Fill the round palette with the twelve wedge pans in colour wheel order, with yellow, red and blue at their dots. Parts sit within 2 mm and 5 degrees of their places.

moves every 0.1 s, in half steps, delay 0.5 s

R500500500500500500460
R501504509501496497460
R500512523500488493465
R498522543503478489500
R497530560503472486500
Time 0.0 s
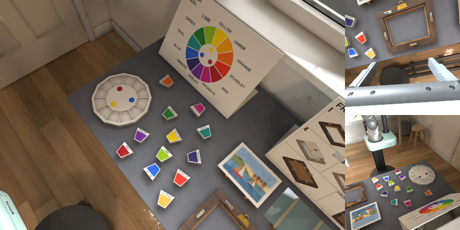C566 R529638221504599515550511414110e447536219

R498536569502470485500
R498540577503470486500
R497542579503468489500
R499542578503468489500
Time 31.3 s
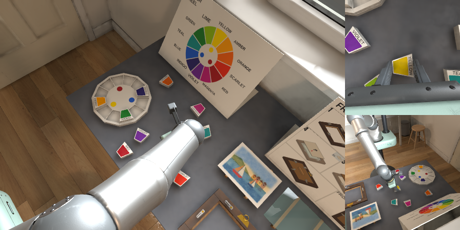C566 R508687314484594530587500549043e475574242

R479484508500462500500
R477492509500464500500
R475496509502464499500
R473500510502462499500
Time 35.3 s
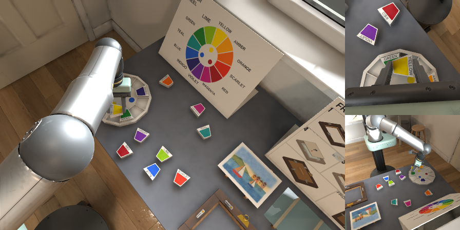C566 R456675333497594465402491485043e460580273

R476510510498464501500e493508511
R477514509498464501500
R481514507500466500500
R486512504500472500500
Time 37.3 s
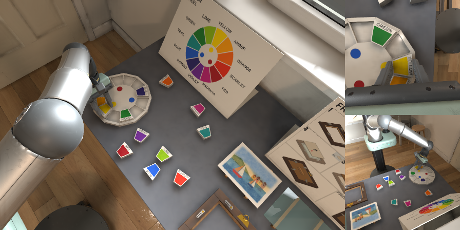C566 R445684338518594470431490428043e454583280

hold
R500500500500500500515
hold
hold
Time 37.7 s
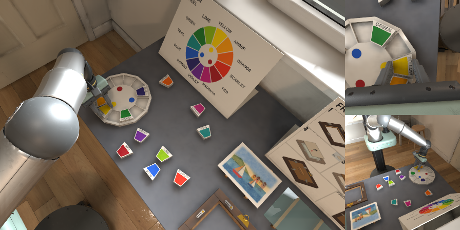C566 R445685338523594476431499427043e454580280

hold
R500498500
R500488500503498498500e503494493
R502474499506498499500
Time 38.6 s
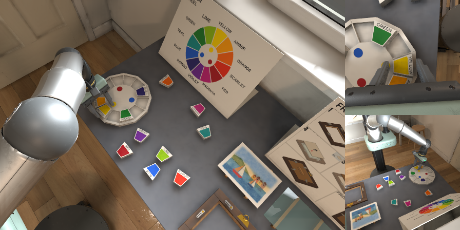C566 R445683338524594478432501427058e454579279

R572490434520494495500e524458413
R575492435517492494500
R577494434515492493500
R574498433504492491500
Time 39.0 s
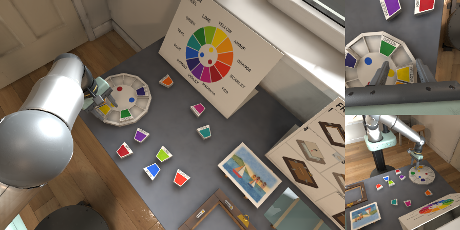C566 R452677331526596491434510426058e457569269

R574500433492494491500e508488455
R573500436485498491500e511498465
R574502433481500493500
R574506433478500495500
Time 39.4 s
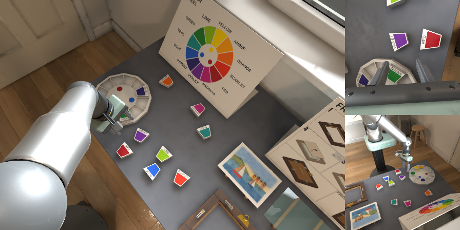C566 R469675317530595506439524425058e463560250

R577508434479500496500
R575510435479502496500e517516482
R572512434479502496500e518520484
R570516438479502496500e518522491
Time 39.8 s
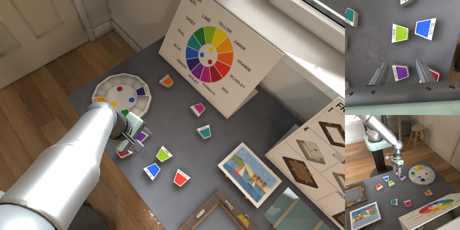C566 R487675300537593500444522420058e465556237

R564518444479502496500e518524498
R549516458482502497500e515522502
R532514471487502498500
R517506485493500497500
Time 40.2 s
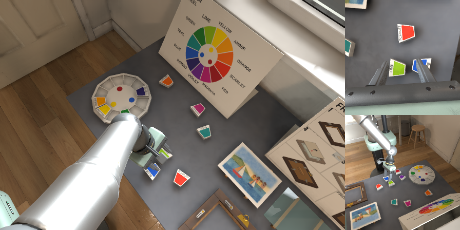C566 R504678286539591484444510418058e468559233

R504502495
R500500500
hold
R500502500
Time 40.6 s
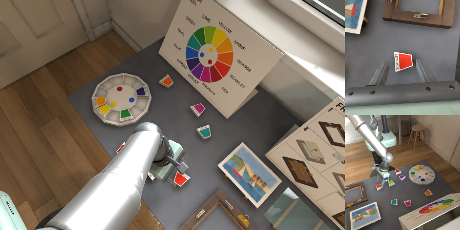C566 R515681276540587472442500418058e472564233

R500512500
R500522500498500501500
R500524500
R500518500
R500512500
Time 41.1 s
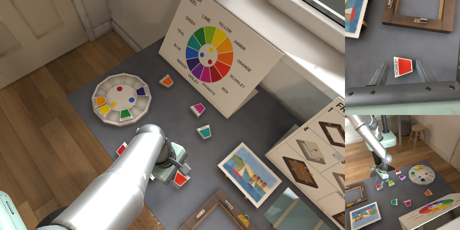C566 R516681275541587471443500418058e472565233

R501506502
hold
hold
R499500498500500500460
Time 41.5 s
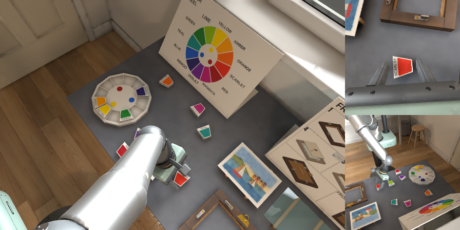C566 R516686275541587471443499418058e474568235

R499500498500500500460
R502500499500502500460
R502500499500502500490
R500496500500498500490
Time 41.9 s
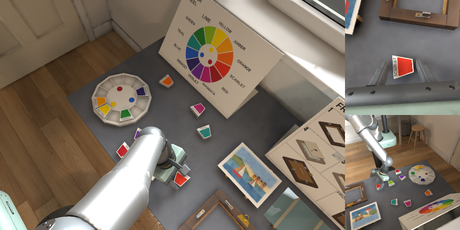C566 R516687275541587471443499418058e474568236

R498482501502494499490
R498464504502490499500
R490458513500482500500e483468484
R477462528500476500500
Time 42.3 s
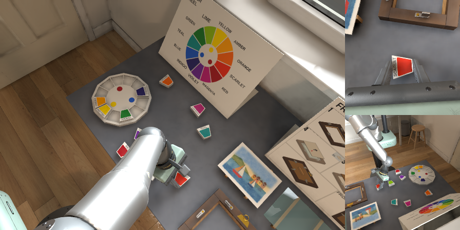C566 R516687275540587470442499419043e474568235

R462470549502470499500
R449478569504466500500
R439488580503466501500e485490528
R434494588502466499500e489500535
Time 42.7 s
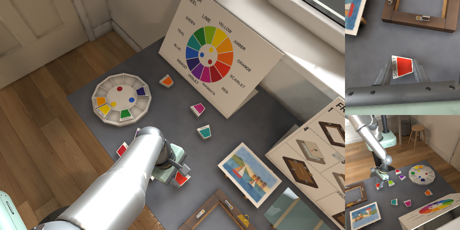C566 R516682276543587474447500415043e471563233

R432498589502466499500e487502541
R432500589503466501500e488504542
R432500589504466500500e488508542
R432500589504466500500e488510542
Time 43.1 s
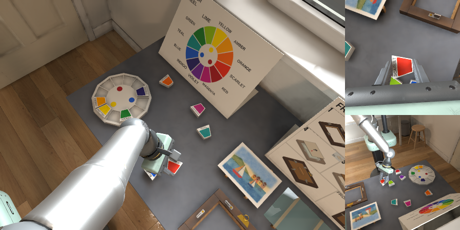C566 R506676288548587486469502405043e467558237

R432500589503466501500e488512542
R433498590503466501500e487514543
R432498589503466501500e487514543
R433500586503466501500e487516543
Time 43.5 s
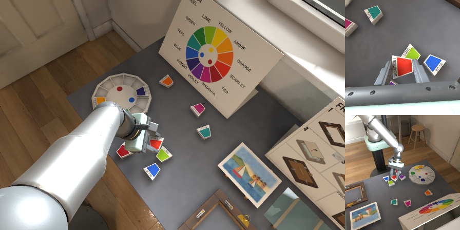C566 R491675308550587500495503400043e464559246

R434500588503466501500e487520543
R432504589504466502500e487524543
R432504589504466502500e486526546
R432508589503466501500e486530546
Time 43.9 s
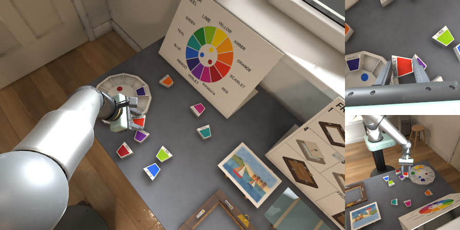C566 R476675328548587515521505402043e461562256

R436512584503466501500e487534543
R445514574504468502500e490532537
R457512557504472502500e493526528
R470510539503478501500e496520517
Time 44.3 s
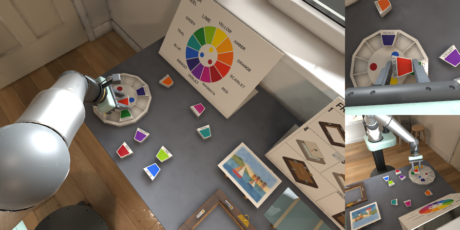C566 R461676347541587528546508411043e458567266

R484506519
R496500505
hold
hold
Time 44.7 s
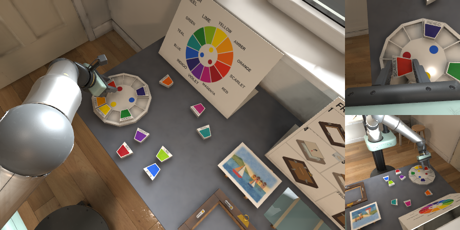C566 R447678365532586539566510426043e455574275

R500510500498498501500
R500518500
R500518500
R501512497
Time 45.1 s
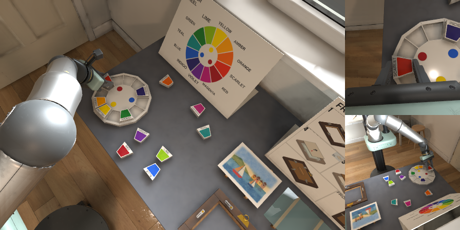C566 R444679369529586542571510431043e455576276

R502508496
R503506498
R502506499497500495500
R500506500493500493500
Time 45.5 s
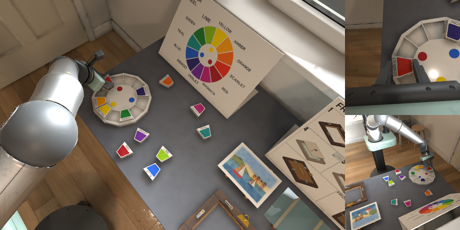C566 R444682369528587542572510431043e455578277

R498506501490500492500
R498504501492500491500
R498504501494500494500
hold
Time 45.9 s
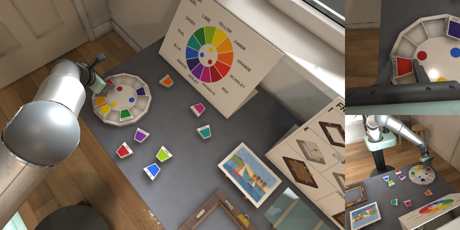C566 R445684368528586542572510431043e455578278

R500500500500500500500
hold
R500500500500500500516
hold
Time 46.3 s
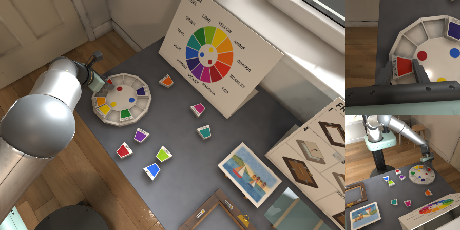C566 R444685368534587536572500431043e451579281

hold
hold
R500498500
R500486500503500501500
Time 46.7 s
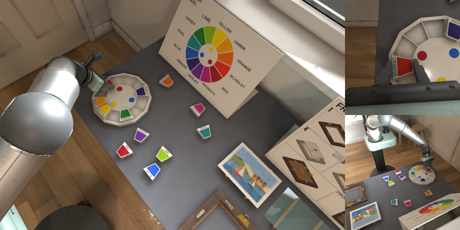C566 R444685368534587536572500431043e451579281

R502474499506500501500
R516468495510502501500e515478474
R535468488512504504507e525478464
R560474479510506508500e535482450
R578482473503506512500e541488444
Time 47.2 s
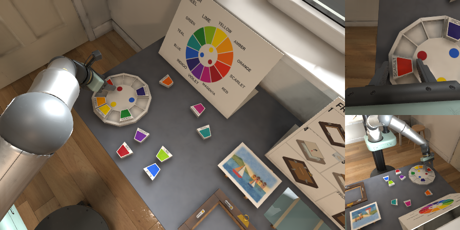C566 R444685368534587536572500431059e451579281

R593492468495506515500e544498445
R600496464492506514500e546510448
R602500463490506513500e545520451
R603502465487506513500e544532457
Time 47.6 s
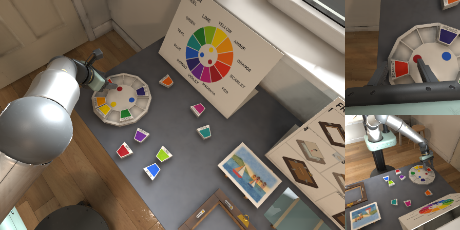C566 R450678366533585542571507430066e457573272

R601502466484504512500
R600504464484504512500
R602506463486504511500
R603508465485504509500
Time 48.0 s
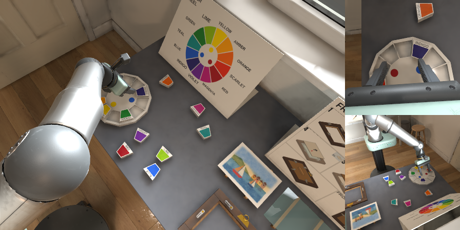C566 R471676359526589537566512426066e466575261

R603510465485504509500e521556496
R601512466485502509500e516562507
R597516466485502509500e505562523
R584520472484504508500e494564539
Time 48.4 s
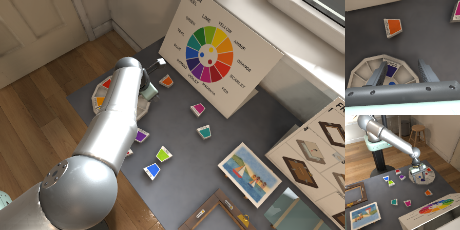C566 R493676351518595525562509422066e474584254

R566518478485504507500
R546514483489502505500
R523508491
hold
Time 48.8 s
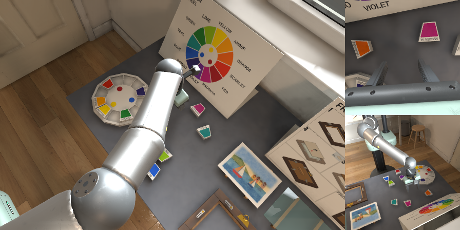C566 R516679344511599513560505420066e477597256

hold
hold
R503512501
R503522501
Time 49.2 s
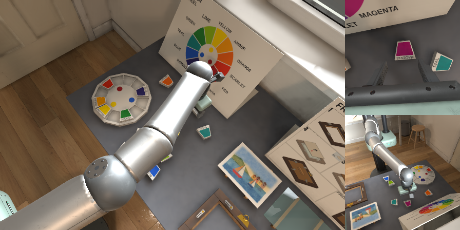C566 R529682339505600504558500419066e475608264

R501524502
R500518500
R500514500
R500508500
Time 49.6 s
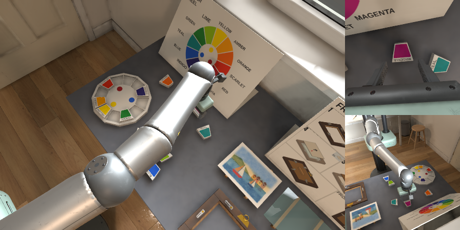C566 R529682339506600504558500419066e475607264

hold
hold
R500498500500500500460
R500498500500500500460
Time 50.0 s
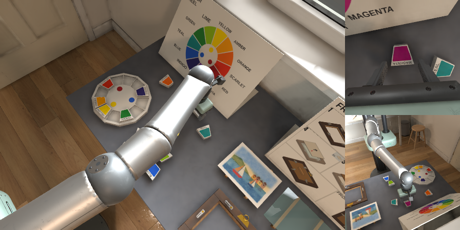C566 R530688339506600504558500419066e474611265

R500500500500500500460
R500500500500500500490
R500490500500502500490
R500472500500508500490
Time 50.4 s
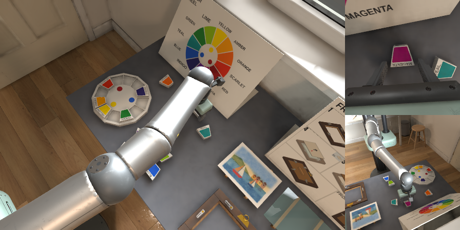C566 R530688339506600504558500419066e474611265

R497460502500516500500
R491460505499524503500
R483464510499530503500
R474474516498534501500
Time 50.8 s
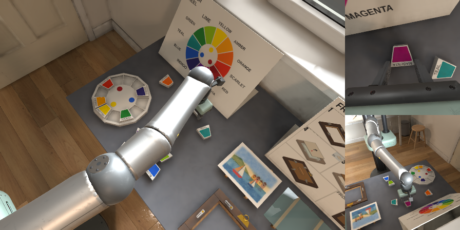C566 R530687339506600504558500418050e474610265

R468484520498538501500
R464492522498538501500
R463496523501536502500
R461496524501536502500e494496509
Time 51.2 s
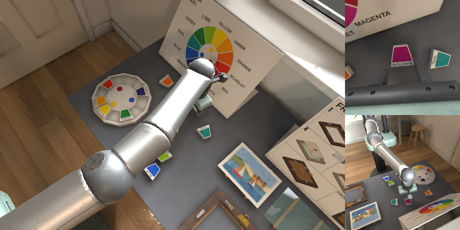C566 R528680340506600503545500411050e474606265

R463500523499538503500
R463500523499538503500
R464498522500536500500
R463498523501536502500
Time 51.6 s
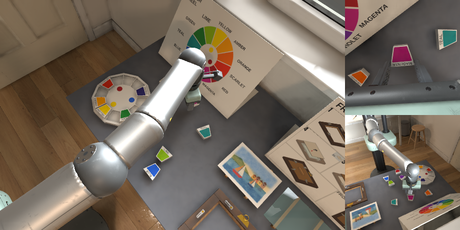C566 R521676344505600500518499402050e471602268

R463500523499536503500
R463500523499538503500
R463498523501538502500
R463498523501536502500
